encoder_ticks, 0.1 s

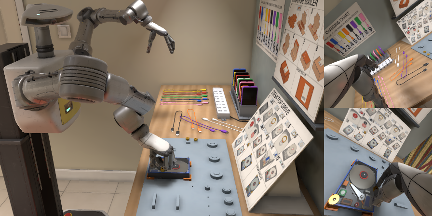R joints 100 66 -109 129 -131 68 -67, 511 -219 50, 3 1 -100, 97 -26 3, 2, tips 17 37 123, 19 64 124, 7 47 80, -11 44 71. L joints 61 119 -36 137 100 -65 47, 451 418 336, 0 0 -100, -100 0 0, 104, tips 9 10 133, 25 -112 135, 6 -113 135, -11 -113 131. Torso joints 644. Base. Camera 604 -1133 662, -9 92 -38, 100 9 -2
3181,2797,806,3515,559,2819,1281,2,17,37,123,19,64,124,7,47,80,-11,44,71,2741,3407,1638,3605,3181,1313,2586,104,9,10,133,25,-112,135,6,-113,135,-11,-113,131,644,0,0,2048

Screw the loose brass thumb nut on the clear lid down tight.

3163,2684,850,3432,715,3041,1547,0,18,42,121,19,60,123,7,47,80,-11,44,71,2742,3404,1642,3603,3183,1308,2587,104,9,10,133,25,-112,135,6,-113,135,-11,-113,131,642,0,0,2048
